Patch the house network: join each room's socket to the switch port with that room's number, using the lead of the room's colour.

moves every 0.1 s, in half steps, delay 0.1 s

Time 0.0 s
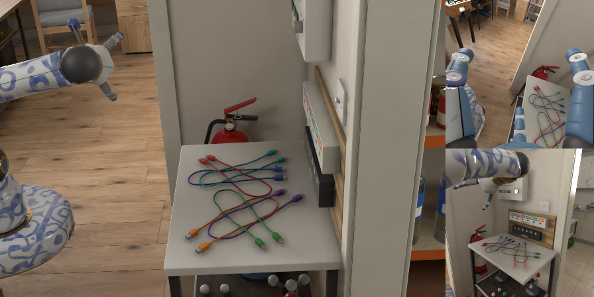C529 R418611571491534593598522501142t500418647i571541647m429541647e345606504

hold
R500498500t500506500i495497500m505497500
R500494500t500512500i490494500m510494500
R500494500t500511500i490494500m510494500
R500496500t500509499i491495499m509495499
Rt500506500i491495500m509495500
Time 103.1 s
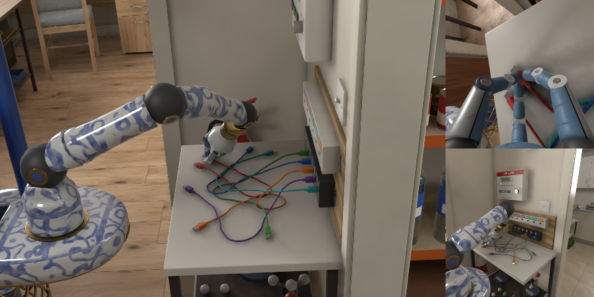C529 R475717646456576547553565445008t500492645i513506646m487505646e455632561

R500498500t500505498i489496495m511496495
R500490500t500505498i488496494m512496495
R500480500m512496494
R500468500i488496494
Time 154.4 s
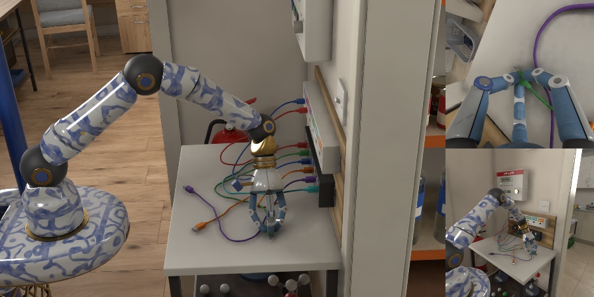C529 R514716548503587451494549587009t500492645i513506645m487506645e445616568

R498490500t500504498i489496495m510497495
R496480501m511496495
R496468499i489496495
R496462499m511497495
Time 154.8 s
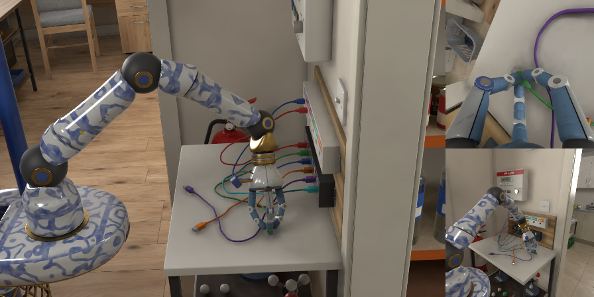C529 R514713548503587451494549587007t500493644i513506645m488506646e444615568

R498474500
R500492500
Rt500502499i488497494
Rm512498494
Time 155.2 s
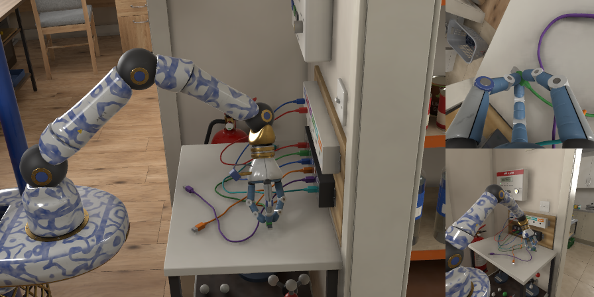C529 R514708548503587451494549587007t500493644i513506646m488506646e442613567

R500496500500498500500
R501478504500494500500
R502456510498490498500t500501500
R504442526494476499500
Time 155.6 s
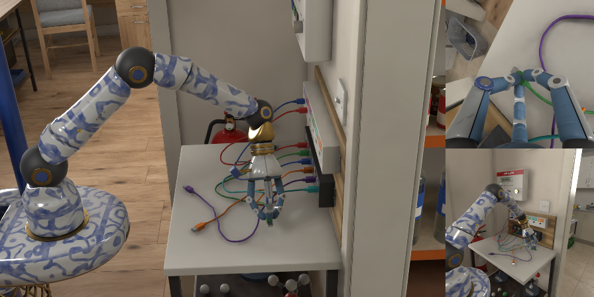C529 R514705549505587451491549587007t500493644i513506646m488506646e441611567

R509436541492460499500
R510440547491452497500i487497494
R509448545491450495500m513498494
R509454545491450495500
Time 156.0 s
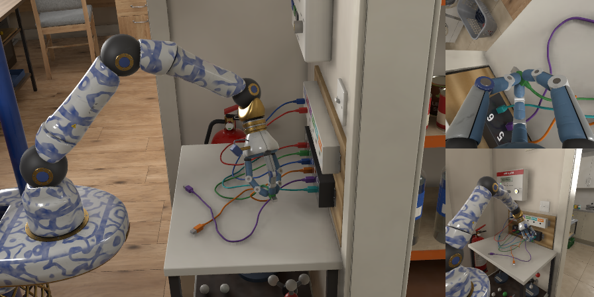C529 R517690559525583451464555575007t500493644i513506646m488506646e431602569

R507456543493450495500
R507458541493450495500
R509458541493450493500i487498494
R510458539495450493500t501500500
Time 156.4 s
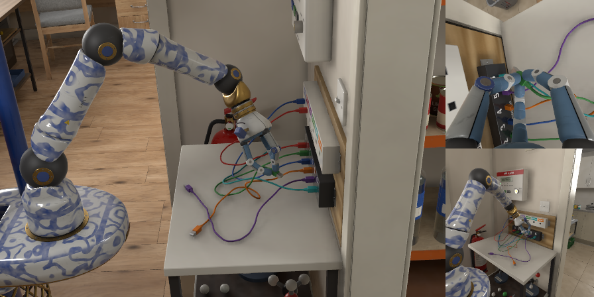C529 R519681569546579459441561553007t500493644i513506646m488507646e422596568

R508458539497450492500
R508456539496450490500
R511454541496450490500
R517454544498452490500
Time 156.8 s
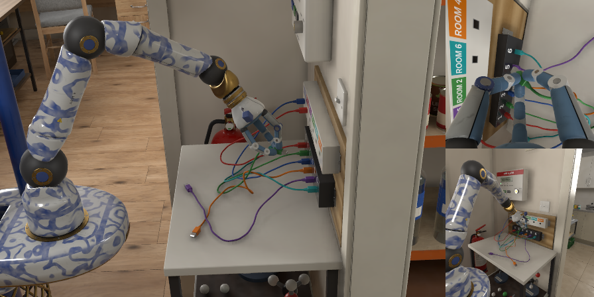C529 R522671578563575478430567525007t500493644i513506646m488507646e414591565

R524456547498452490500m513498494
R536474537499462494500t500499501
R549492525501474496500
R547506513502484498500
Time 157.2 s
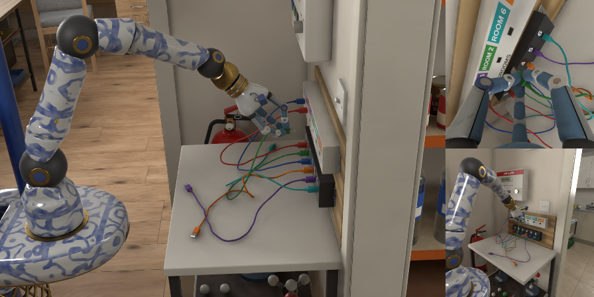C529 R528665586570571495429570505007t500493645i513506646m488507646e413590562

R533510503
R516506499
hold
R500500500
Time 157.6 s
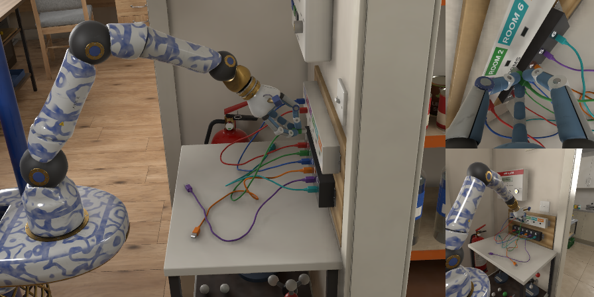C529 R535667588571571499429571502008t500492645i513506646m488507646e419593561

hold
hold
hold
Ri486498493
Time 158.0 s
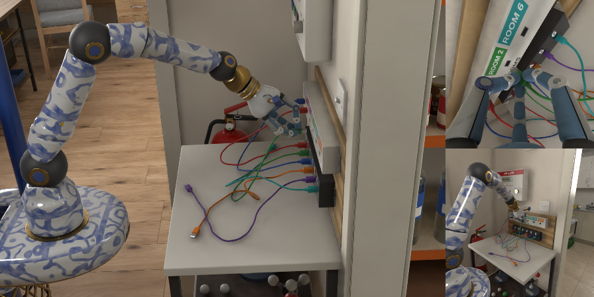C529 R535667588571571499429571502008t500492645i513506646m488507646e419593561

hold
hold
hold
R506500501498500500500
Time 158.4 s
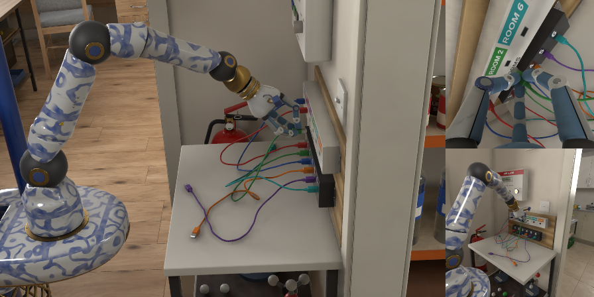C529 R535667588571571499429571502008t500492645i513506646m488507646e419593561

R512500502496498503500
R516500501
R516500499498500502500
R514500500
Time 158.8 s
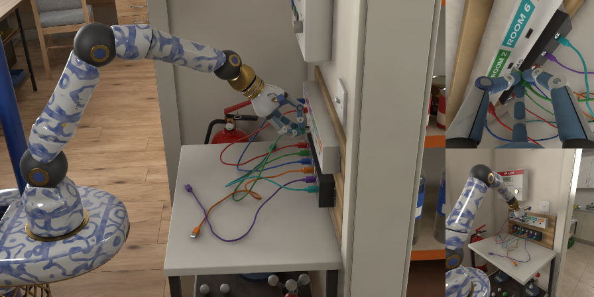C529 R537667588570572498428570500008t500492645i513506646m488507646e422595561

R512500500
R512500500
R512498500
hold
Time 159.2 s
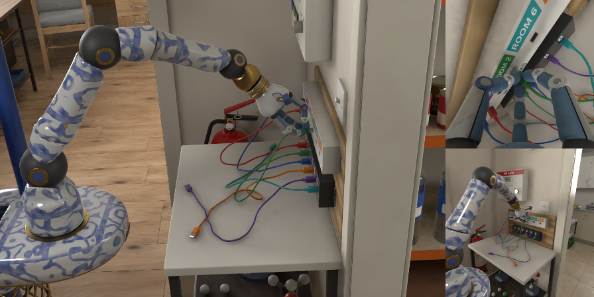C529 R540667588569572498428569500008t500492645i513507646m488507646e424596561

R506500499
Ri487497494
hold
Rt501501499i485496492m514496492
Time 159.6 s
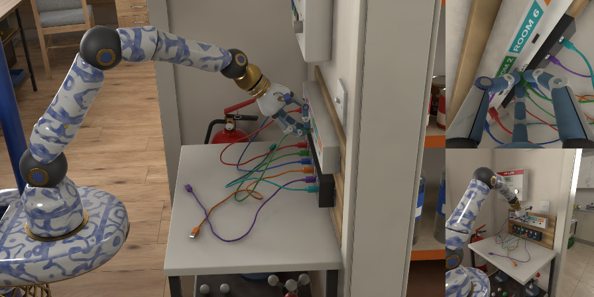C529 R540667588569572498428569500008t500492645i513508646m488508646e425597561

R506502501t501502499i484495492m515495492
R508502501t501502499m516495492
R510500500t501502499m515495492
R508500501
R508502501t501501500
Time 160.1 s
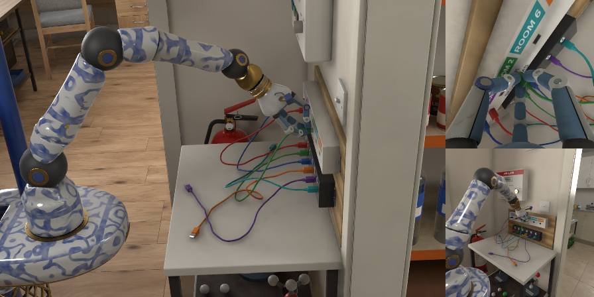C529 R541666588569572498428569500008t500493644i512508645m488508645e426597561

Rt501501500
Rt501501500
Rt501500500
Rt501500500
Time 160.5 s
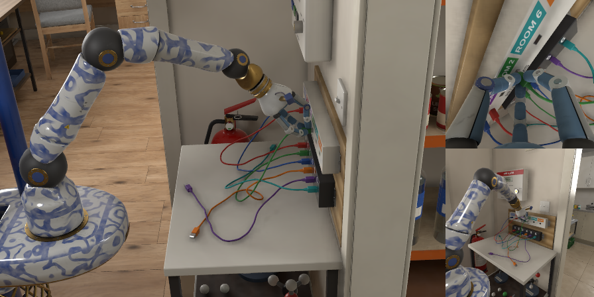C529 R541667588569572498428569500008t500494645i512508645m488508645e426598561

Ri488496494m512497495
R504502499i496499498m504499498
R502502500i501500500m499500500
Rt500499500i501500500m499500500
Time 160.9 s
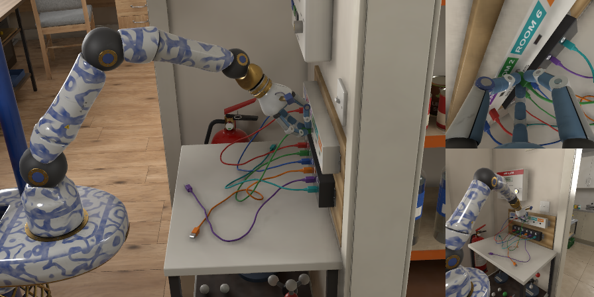C529 R541667588569572498428569500009t500493645i513508646m488509646e426597561

R500502500500500498500t500497500i501501500m499501500
R494504499500500490500t500496501i501501500m498501500
R486506498499500480500t500492501i504503500m496503500
R480506499500498476500t500489501i504503500m495503500
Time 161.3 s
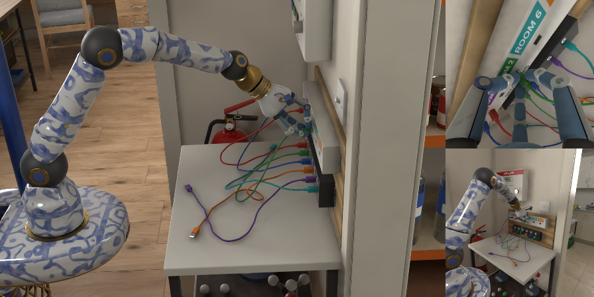C529 R541667588572570498430572500013t500491645i515509646m486509646e424596562

R478506500501498480500t500490501i503501501m496502501e460484551
R486504500500498488500t500495501i500499501m499500501
Rm501498501
hold
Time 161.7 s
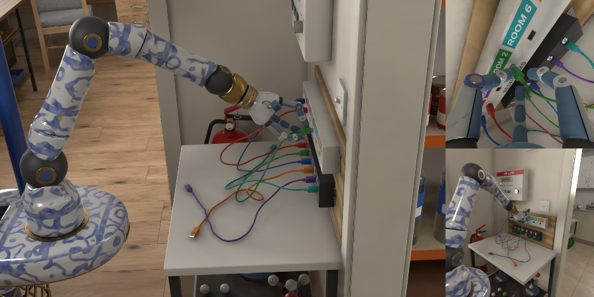C529 R537668588581559499441581499027t500480646i518511647m481512647e417593571

Rt500502500i498499500m502498500
Rt500505500i495497500m505497500
Rm505497500
Rt500505500i495497500m505497500
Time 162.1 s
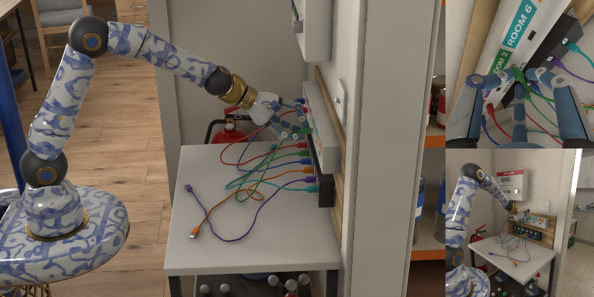C529 R537668588581559499441581499021t500482646i516509647m484509647e417593571

Rt500505500i495497499m505497499
Rt500505500i495497499m505497499
Rt500503499i495497498m505498498
Rt500504497i493496496m507496496
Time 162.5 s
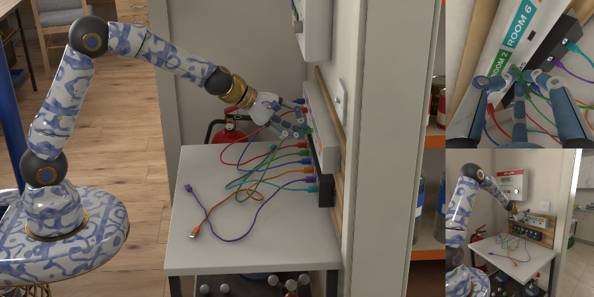C529 R537668588581559499441581499009t500488647i511506647m489506647e417593571

Rt500506497i491495496m508495496
R506498499
R512496500
R516496499t500503499
R520496499i492493495m508494496
